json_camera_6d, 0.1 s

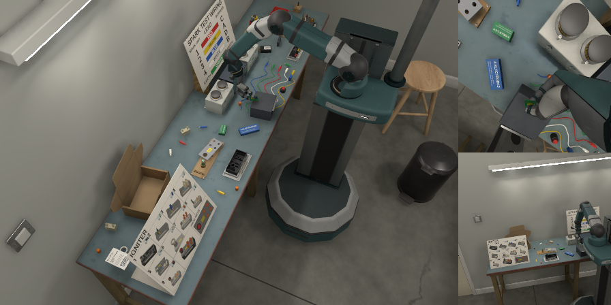R 109 -277 2029, 77 62 17, -44 32 84, 0, tips 15 35 124, 16 55 125, 6 44 69. Base. Camera 1614, 0 -57 -82
{"arm": {"position": [0.109, -0.277, 2.029], "rotation": [-0.465, 0.719, -0.516, -0.443, 0.316, 0.839], "gripper": 0.000, "thumb": [0.015, 0.035, 0.124], "index": [0.016, 0.055, 0.125], "middle": [0.006, 0.044, 0.069]}, "base": [0.000, 0.000, 0.000]}

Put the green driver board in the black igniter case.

{"arm": {"position": [0.109, -0.282, 2.023], "rotation": [-0.464, 0.721, -0.514, -0.441, 0.315, 0.840], "gripper": 0.001, "thumb": [0.015, 0.038, 0.123], "index": [0.016, 0.051, 0.124], "middle": [0.006, 0.044, 0.070]}, "base": [0.000, 0.000, 0.000]}
